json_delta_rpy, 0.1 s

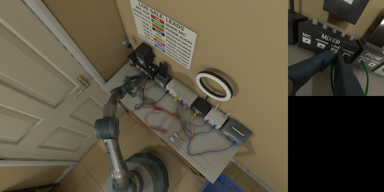R 745 257 903, 89 -32 -31, -30 -95 12, 7. Base. Camera 273 -177 2046, 27 28 -92, 45 -88 -14

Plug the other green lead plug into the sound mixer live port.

{"arm": {"position": {"x": 1.8, "y": -0.2, "z": 0.4}, "grip": 0.00}}
